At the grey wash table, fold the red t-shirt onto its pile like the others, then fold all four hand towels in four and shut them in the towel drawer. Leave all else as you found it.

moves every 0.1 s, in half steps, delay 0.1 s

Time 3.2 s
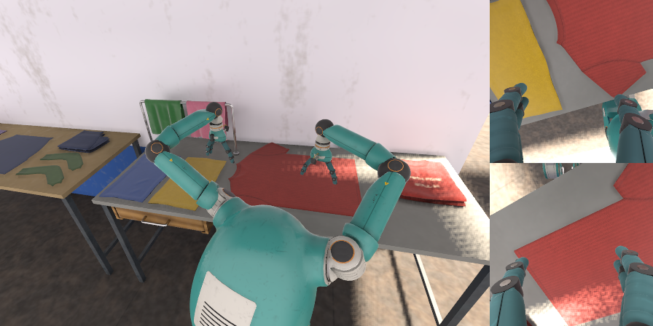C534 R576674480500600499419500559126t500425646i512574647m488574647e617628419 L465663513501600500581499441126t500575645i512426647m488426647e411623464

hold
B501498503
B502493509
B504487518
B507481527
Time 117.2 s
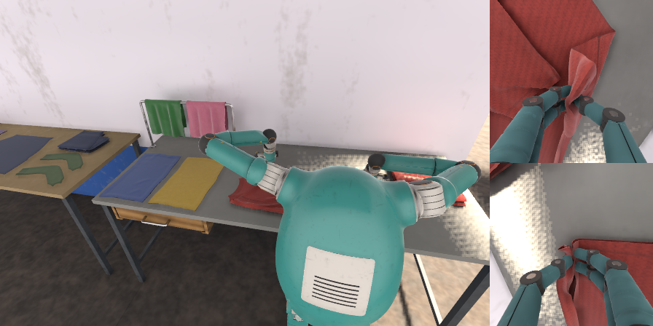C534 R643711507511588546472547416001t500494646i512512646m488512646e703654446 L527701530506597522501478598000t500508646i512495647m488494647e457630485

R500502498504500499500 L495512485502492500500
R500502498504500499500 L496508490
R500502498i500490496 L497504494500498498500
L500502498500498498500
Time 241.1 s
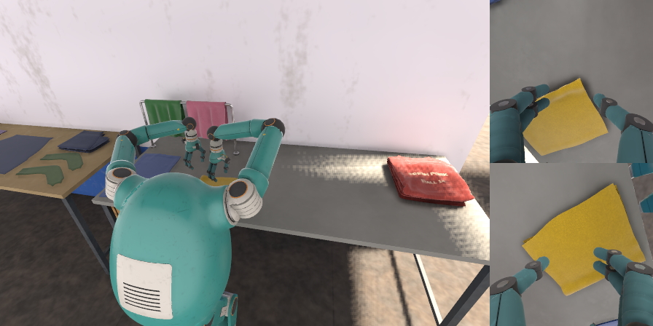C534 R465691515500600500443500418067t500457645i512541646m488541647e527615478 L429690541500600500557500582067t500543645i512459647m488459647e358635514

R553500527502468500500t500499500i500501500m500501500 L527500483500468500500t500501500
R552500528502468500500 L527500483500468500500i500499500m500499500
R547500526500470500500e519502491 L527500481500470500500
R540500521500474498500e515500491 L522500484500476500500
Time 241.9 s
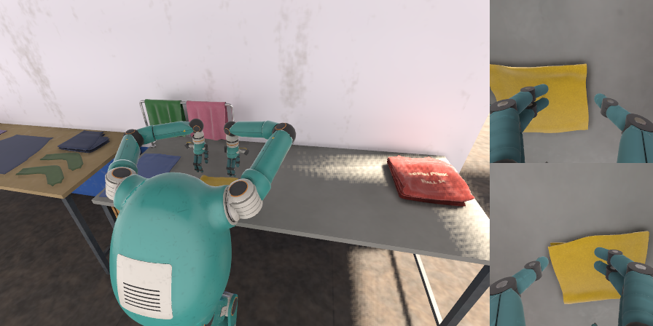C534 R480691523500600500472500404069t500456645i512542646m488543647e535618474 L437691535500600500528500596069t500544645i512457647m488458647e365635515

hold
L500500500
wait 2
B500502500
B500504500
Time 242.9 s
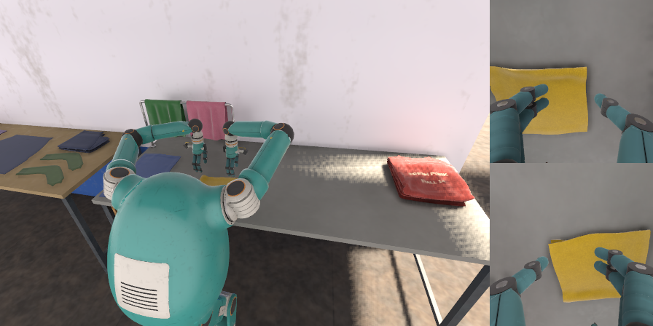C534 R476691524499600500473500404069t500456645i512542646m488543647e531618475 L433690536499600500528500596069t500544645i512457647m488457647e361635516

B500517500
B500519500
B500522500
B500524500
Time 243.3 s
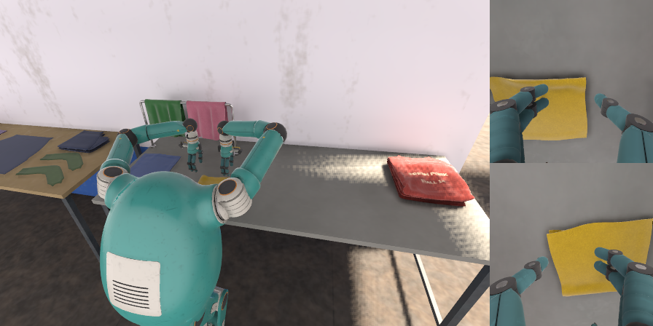C534 R469691526499600500473500404069t500456645i512542646m488543647e523618477 L426690538499600500528500596069t500544645i512457647m488457647e352635519

B500526500
B499528500
B499530500
B500532500
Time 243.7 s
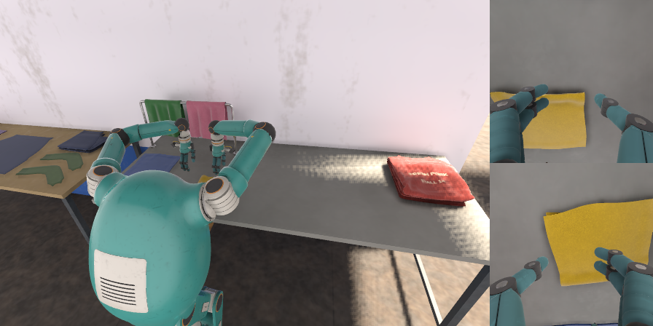C534 R458691528499600500473500404069t500456645i512542646m488543647e511618480 L415691541499600500528500596069t500544645i512457647m488457647e340635521

B500534500
B500535500
B500535500
B500536500
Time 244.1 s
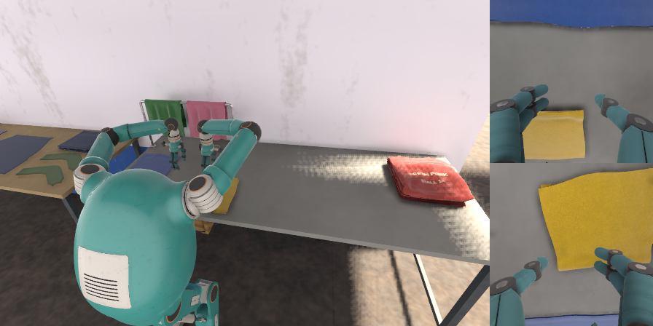C534 R443691532500600500473500404069t500456645i512542646m488543647e496618484 L400691545499600500528500596069t500544645i512457647m488457647e325635525

B500537500
B500538500
B500539500
B499539500
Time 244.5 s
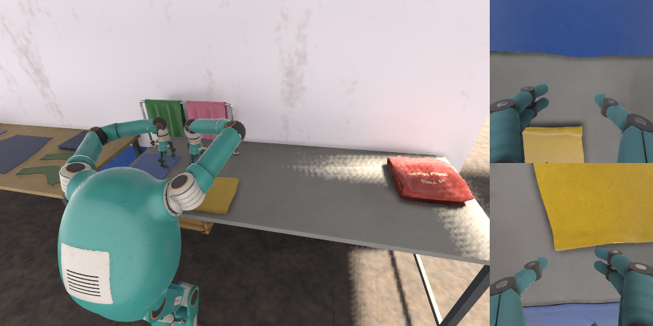C534 R425691537500600500473500404069t500456645i512542646m488543647e480618488 L381691549499600500528500596069t500544645i512457647m488457647e309635529

B499539500
B500539501
B500539501
B500538500
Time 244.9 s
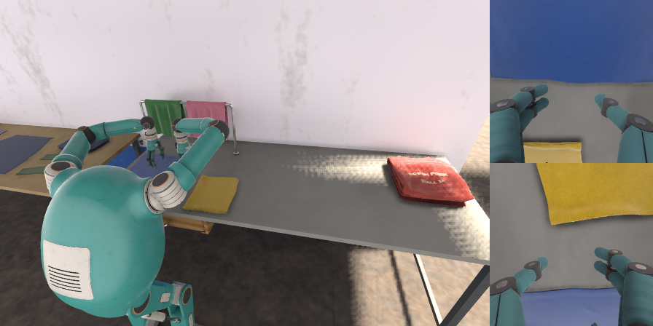C534 R407691541500600500473500404069t500456645i512542646m488543647e462618492 L364691553500600500528500596069t500544645i512457647m488457647e292635533

B500537500
B500536500
B500535500
B500534500
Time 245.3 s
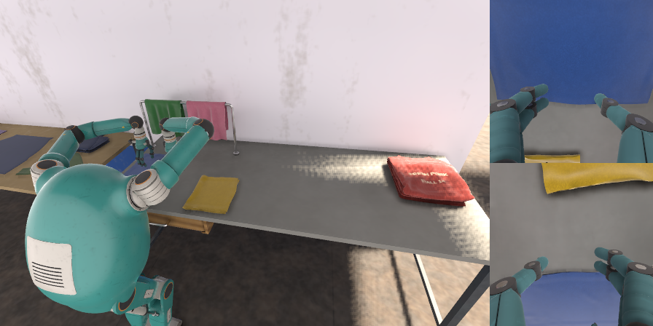C534 R394691544500600500473500404069t500456645i512542646m488543647e447618496 L350690557500600500528500596069t500544645i512457647m488457647e276635537

B500533500
B499531500
B499529500
B500528500
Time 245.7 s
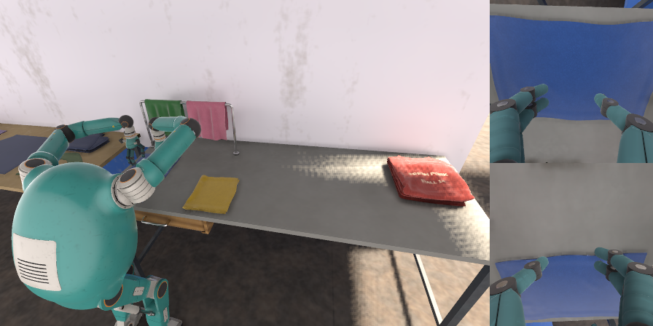C534 R379691548500600500473500404069t500456645i512542646m488543647e433618499 L336691560500600500528500596069t500544645i512457647m488457647e263635540

B500526500
B500523500
B500521500
B500519500
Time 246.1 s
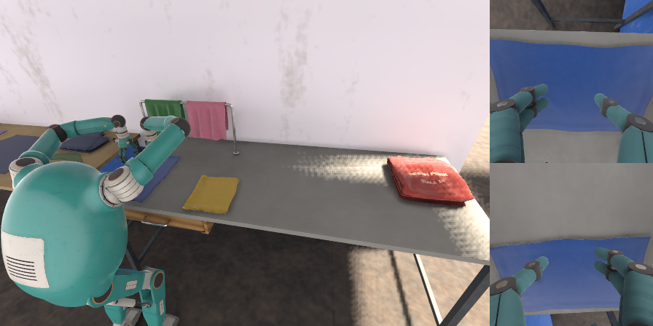C534 R369691550500600500473500404069t500456645i512542646m488543647e423618502 L326691563500600500528500596069t500544645i512457647m488457647e252635543

B500516500
B500513500
B500511500
B500509500
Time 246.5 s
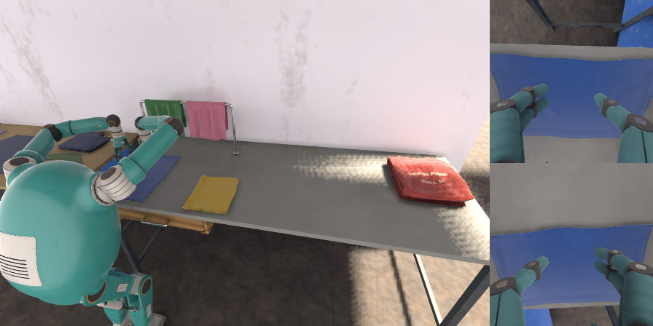C534 R362691552500600500473500404069t500456645i512542646m488543647e417618504 L319691564500600500528500596069t500544645i512457647m488457647e246635544

B500506500
hold
hold
hold
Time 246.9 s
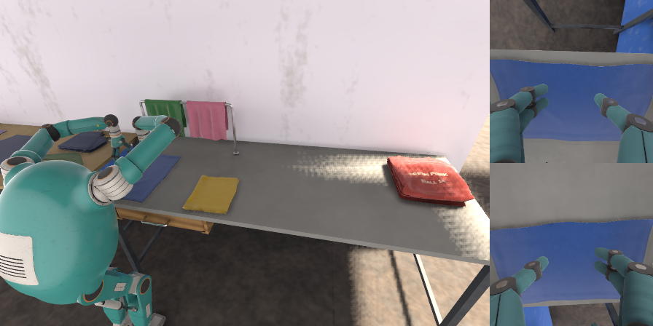C534 R360691552500600500473500404069t500456645i512542646m488543647e415618504 L317691565500600500528500596069t500544645i512457647m488457647e245635545

R500506502 L500506502
R501514506 L499516504500498500500
R504528511500498500500 L501530504
R504538513500496500500 L503538506500498500500
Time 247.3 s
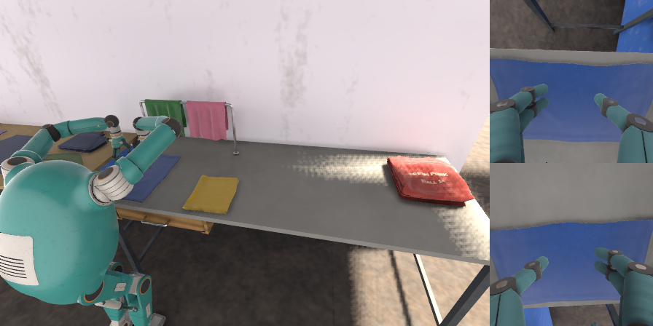C534 R361693553500600500473500404069t500456645i512542646m488543647e415620505 L317693565500600500527500596069t500544645i512457647m488457647e245637545

R504544513500496500500 L501544508500496500500
R502546512 L501546506
R501548508502498500500 L499548504500496500500
R501548504502496500500e495520507 L500546502502496500500
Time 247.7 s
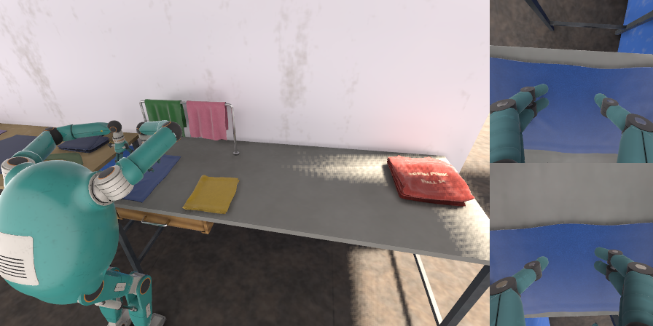C534 R361704556500600500476500403069t500456645i512542646m488543647e414626507 L318704567500600500524501597069t500544645i512457647m488457647e246642545

R502544502e493518507 L500544500
R500542500e497520505 L500542500
R500532500 L500532500
R500522500 L500520500
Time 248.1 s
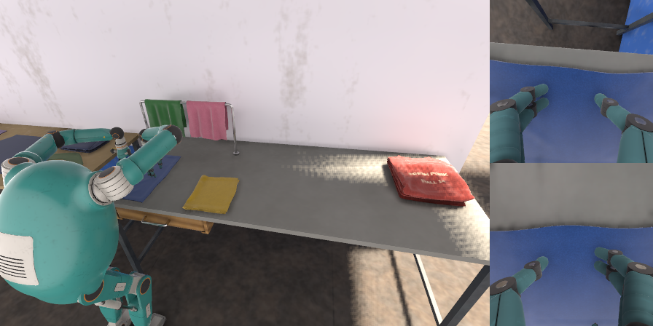C534 R361713556500600500477500403069t500456645i512542646m488543647e413630508 L318713567500600500523500597069t500544645i512457647m488457647e246647545

L500506500
R500502500 L498504500
hold
L500500500
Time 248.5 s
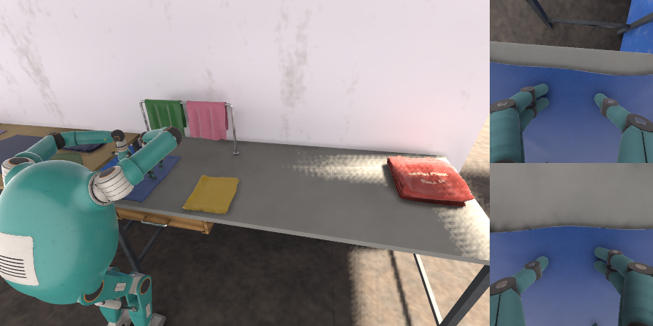C534 R361714556500600500477500403069t500456645i512542646m488543647e413631508 L318714567500600500524500597069t500544645i512457647m488457647e246647545

hold
R500502500 L500502500
R500506500 L500506500
R500508500 L500508500
R500506500 L500506500
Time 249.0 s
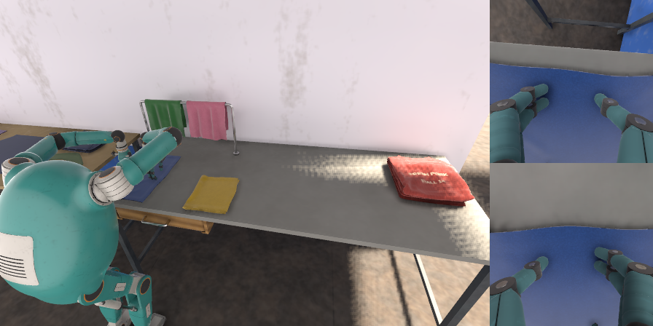C534 R361715556500600500477500403069t500456645i512542646m488543647e413631508 L318715567500600500524500597069t500544645i512457647m488457647e246648545

R500506500 L500508500
R500508500
hold
Ri500501501
hold
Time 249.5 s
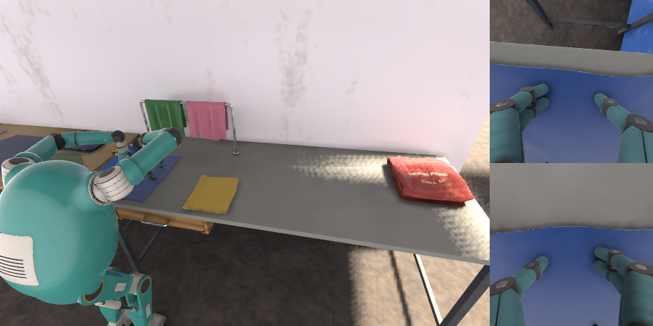C534 R361716556499600500477500403069t500456645i512543646m488543646e413632508 L318715567500600500524500597070t500544645i512457647m488457646e246648545

hold
Rt500505500i500495500m500495500 Lt500495500i500505500m500505500
hold
Rt500505500i500495500m500495500 Lt500495500m500505500
Rt500505500i500495500m500495500 Lt500495500i500505500m500505500
R502506502t500505500i500495500m500495500 Lt500495500i500505500m500505500
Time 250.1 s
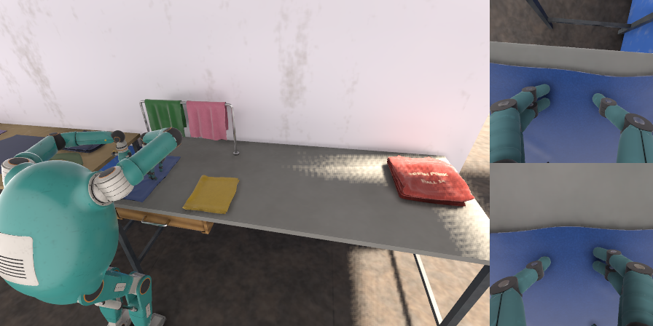C534 R361716556499600500477500403061t500461645i512539646m488539646e413632508 L318715567500600500524500597062t500540645i512461646m488461646e246648545

Rt500505500i500495500m500495500 Lt500495500i500505500m500505500
Rt500505500i500495500m500495500 Lt500495500i500505500m500505500
Rt500505500m500495500 Lt500495500i500505500m500505500
Rt500505500i500495500m500495500 Lt500495500i500505500
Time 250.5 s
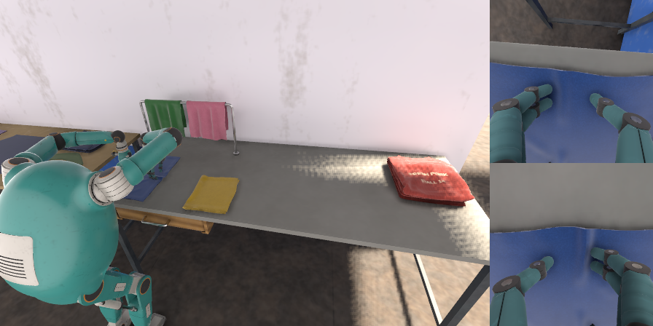C534 R361716556499600500477500403053t500466645i512536646m488536646e413632508 L318715567500600500524500597054t500536645i512465646m488464646e246648545

Rt500505500 Lt500495500i500505500m500504500
Rt500505500i500496500m500495500 Lt500495500i500505500m500504500
Rt500505500i500496500 Lt500495500i500505500m500504500
Rt500505500m500496500 Lt500495500i500505500m500504501
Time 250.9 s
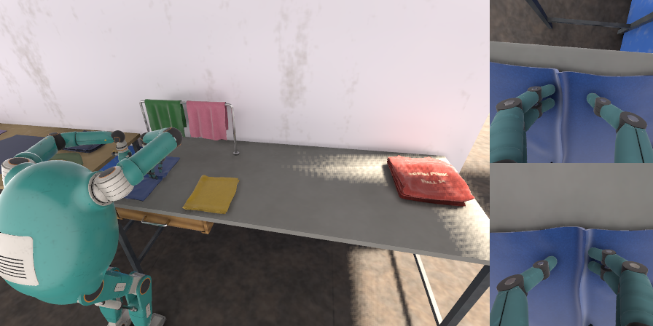C534 R361716556499600500477500403043t500471645i512532646m488531646e413632508 L318715567500600501524500597044t500530646i512469646m488468646e246648545

Rt500505500i500496500m500496500 Lt500495500i500505500m500504501
Rt500505500m500496500 Lt500495500m500504500
Rt500505500i500496500m500496500 Lt500495500i500505500m500505500
Rt500505500i500496501m500496501 Lt500495500m500505500
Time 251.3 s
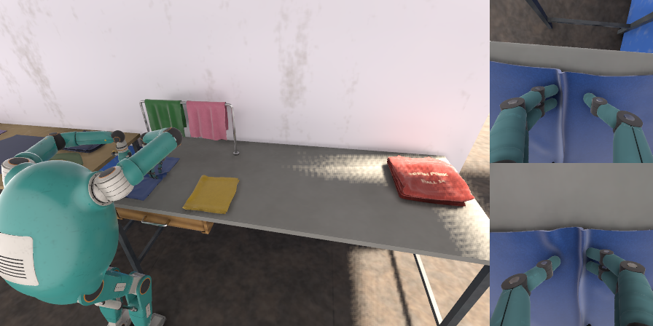C534 R361716556499600500477500403035t500477645i512529646m488528646e413632508 L318715567500600501524499597035t500525646i512474646m488472646e246648545

Rt500505500m500496501 Lt500495500i500504500
R500508500t500505500i500496500m500496500 Lt500495500i500504500m500504500
Rt500505500i500495500m500495500 Lt500495500i500504500m500504500
R502506502t500505500m500494500 Lt500495500i500504500m500504500
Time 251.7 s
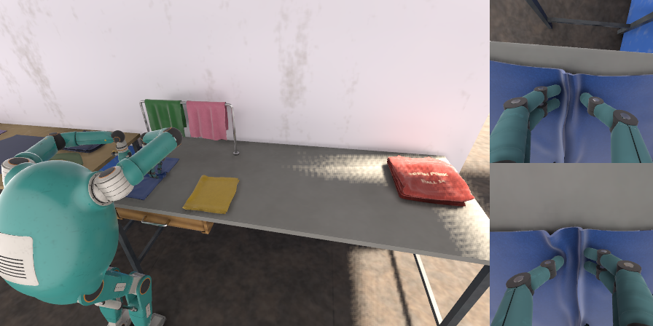C534 R361715556499600500477500403027t500481645i512525646m488526647e413632508 L318715567500600501524499597027t500520645i512477646m488476646e246648545

Rt500505500i500496500 L500508500t500495500i500504500m500504500
R502508500t500505500i500496500m500494500 Lt500495500i500504500m500504500
Rt500504500i500496500m500494499 Lt500495500i500504500m500504500
Rt500504500i500496500m500494500 Lt500495500i500504500
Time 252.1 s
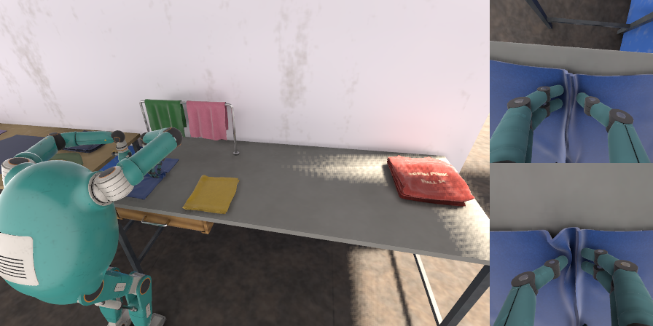C534 R361715556499600501477500403016t500488645i512521646m488520647e413632508 L318715567500600501524499597016t500514645i512482646m488481646e246648545

Rt500504500i500496500m500495500 Lt500495500i500504500m500504500
Rt500505500i500496500m500495500 Lt500495500i500504500
Rt500505500i500496501m500494500 L498508500498500500500t500495500i500504500m500504500
Rt500500499i500496500 Lt500497500i500505500m500504501
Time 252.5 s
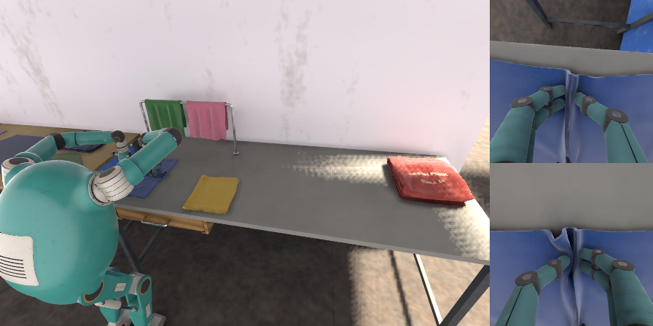C534 R361715556499600501477501403011t500490646i512518647m488518647e413632508 L318715567500600501524499597009t500510646i512484647m488483646e246648545

R502506500t500500499i500495500m500498499 L498508500t500500499
Ri500494499 Lt500500499i500506500m500505500
R502508502i500494499 L498508500i500506499m500506499
Rt500501500i500494500 Lt500499500i500506500m500506500
Ri500497500m500499500 Lt500499500i500507500m500506500
Rt500506498i500496498m500496499 Li500507499m500506499
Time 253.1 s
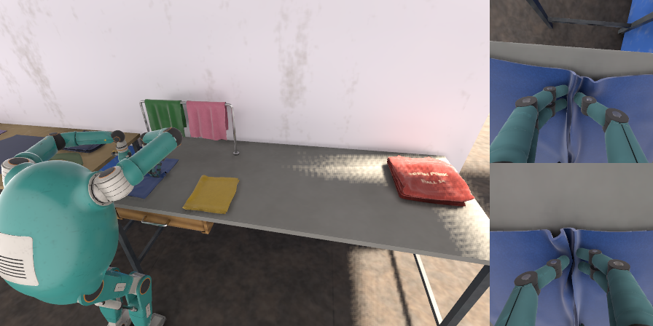C534 R361715556499600501477500403011t500488646i512514647m488517647e413632508 L318715566500600500524500597008t500512646i512488648m488487647e246648545

Rt500511495i500492496m500492497 Li500502499m500507499
Rt500515493i500489495m500489496 L498508502m500507499
Ri500489496 L498506502t500493497i500507497m500505498
Rt500513494 Lt500488495i500511496m500508496
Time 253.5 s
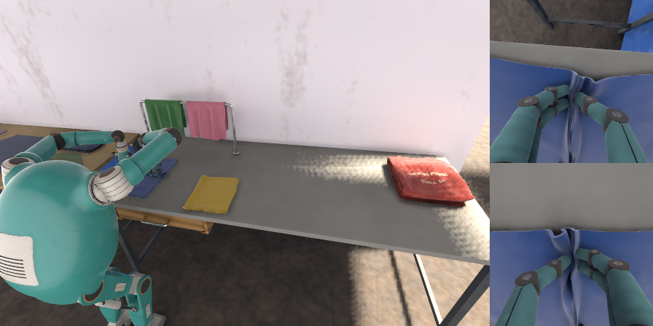C534 R361716556499600501477501403007t500490645i512514646m488515646e413632508 L318715566500600500524500597006t500513646i512490647m488490648e246648545

L498508502t500484493i500514495m500511495
Li500513495m500511495
R502508500
hold
hold
L498508500
hold
hold
L498508502
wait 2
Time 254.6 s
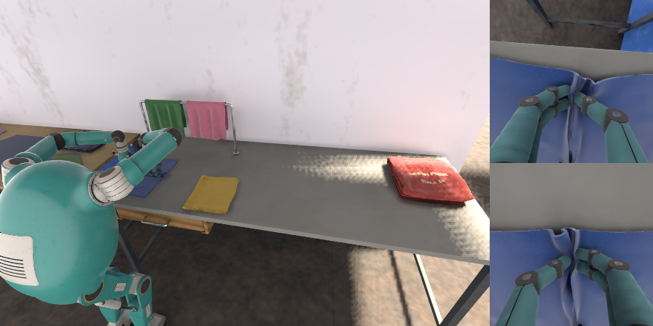C534 R361715556499600501477501403007t500490645i512513646m488515646e413632508 L318715567500600500524500597004t500512646i512491647m488491647e246648545

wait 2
R502506500 L498506500
R502502500 L498502500
R502496500 L498496502
R502488500 L498488502
R502480500 L498480500
R500474500 L500474500
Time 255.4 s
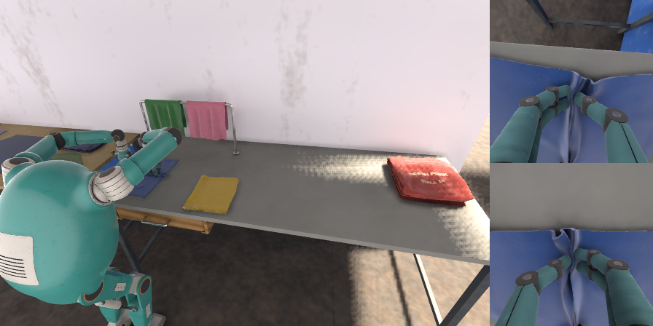C534 R361712556499600501477500403005t500491645i512512646m488514646e413631508 L318712567500600500524500597004t500512646i512491647m488491647e246646545

R500468500 L500468500
R500462500 L500462500
R500458500498500498500 L500458500
R500454500 L500456500
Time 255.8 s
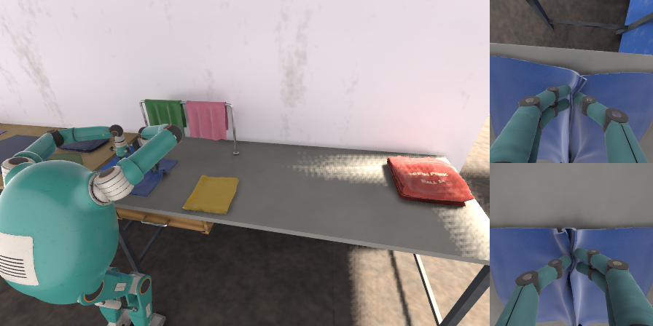C534 R361705556500600500477500403005t500491645i512512646m488514645e414627507 L318704567500600500523500597004t500512646i512491647m488491647e246642545

R502452500e501472494 L500452500
R502448500e501466492 L500448500
R500446500 L500446500
R500446500 L500448500
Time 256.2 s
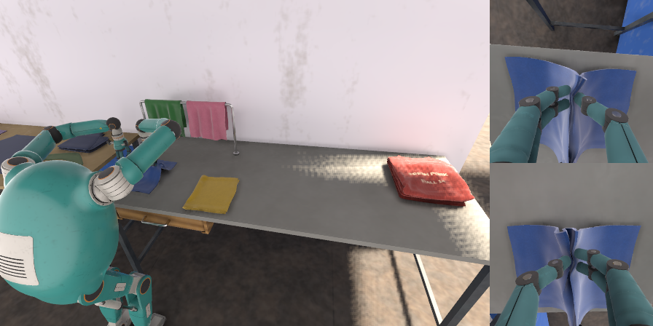C534 R361692556500600500477500403005t500491645i512512646m488514645e414620506 L318691567500600500524500597004t500512646i512491647m488491647e246637545

R502450500 L500450500
R504452499 L502452500
R503456495500502500500 L504456499
R503458491500504500500 L504460499500502500500
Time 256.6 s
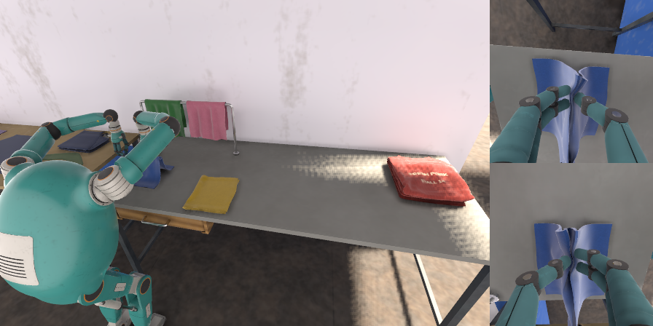C534 R362681556500600500476500403005t500491645i512512646m488514645e414616504 L318681567500600500524500597004t500512646i512491647m488491647e247632545

R505460485498508500500e506474489 L508462499500508498500
R508460476500514500500 L514462498500514500500
R511462468500518498500 L519462495500518500500
R512464461498522500500 L523466494498522500500
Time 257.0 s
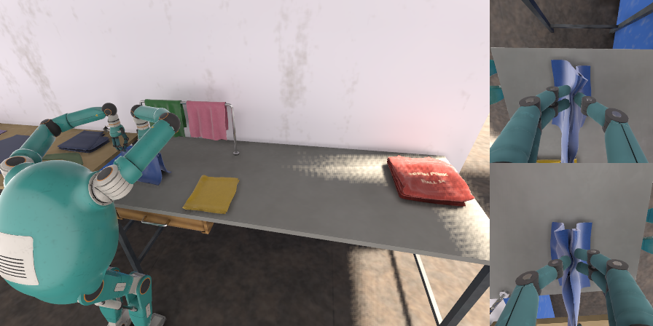C534 R364672550501600500465500406005t500491645i512512646m488514645e417610500 L322672566500600500535500594003t500512646i512491647m488491646e250628545

R511466458500524500500 L525468494500526500500
R511470456500526500500 L527470493500526500500
R510474454498528500500 L531472493500528500500
R511478456498530500500e519478470 L533478492500528500500
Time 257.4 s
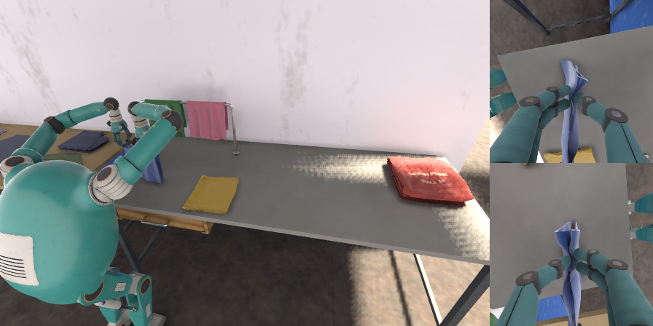C534 R366666540500600500446500416004t500491645i512511646m488514645e422605493 L328666564500600500554500584003t500511646i512491647m488492646e256625545

R509484458500528500500e517478471 L533484492500528500500e530478497
R505490459500526500500e516482475 L532490494500528500500e528474497
R503494461498528500500 L532494494500528500500e528482495
R504496465498528500500 L532498494500526500500
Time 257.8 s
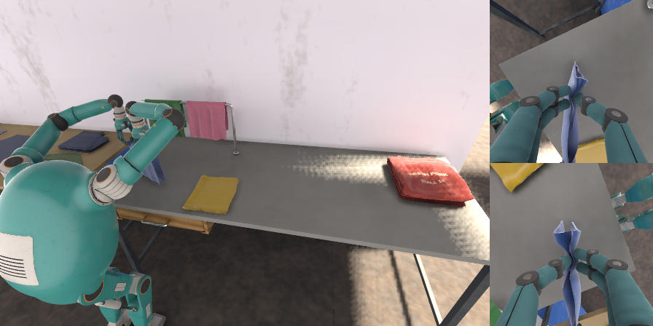C534 R367664531500600500429500429004t500492645i512511646m488514645e426601487 L335664563500600499570501571002t500511646i512492647m488492646e263621544

R504498465500526500500 L532498496500526500500
R502498465500528500500 L533498494500528500500
R500498465498528500500 L535498492502528500500
R500498465498528500500 L537498493502530498500
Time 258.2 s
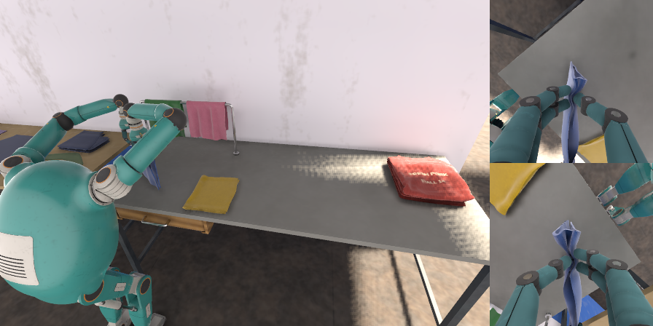C534 R368663524500600499416500446003t500492645i512511646m488514645e429600483 L343663561500600500584500554002t500511646i512492647m488492646e271620544

R498498466500530500500 L539498491500530498500
R496498468500532500500 L541498491500530500500
R497498470500532500500 L541498491500532500500
R497498470500532500500e501486484 L543500488500532500500
